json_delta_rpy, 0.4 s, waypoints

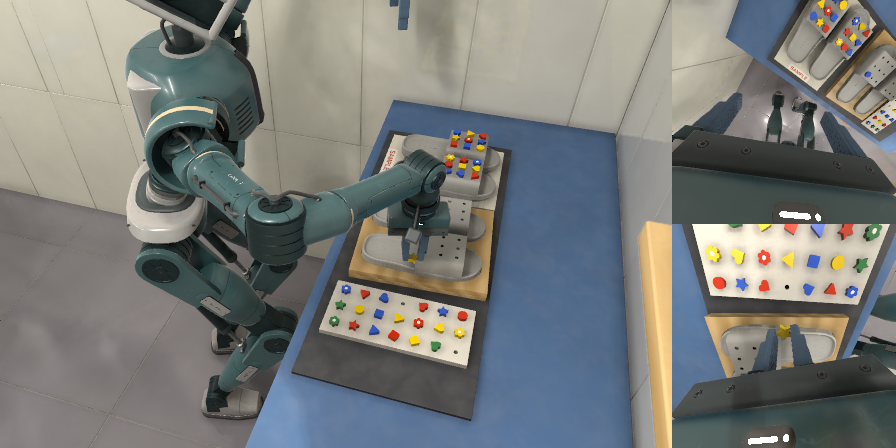R 449 -334 122, -1 0 -100, -100 9 1, 19. L 485 168 383, 0 0 -100, 0 -100 0, 110. Base. Camera 242 -1096 971, 5 71 -70, 100 -9 -1

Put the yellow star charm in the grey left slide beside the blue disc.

{"right": {"position": {"x": 63.2, "y": 131.7, "z": 12.4}, "rotation": {"roll": -0.3, "pitch": -0.2, "yaw": -10.4}, "grip": 0.14}, "left": {"position": {"x": 0.2, "y": 0.0, "z": 0.0}}, "base": {"forward": 0.2, "left": 0.1, "turn_left": 0.0}}
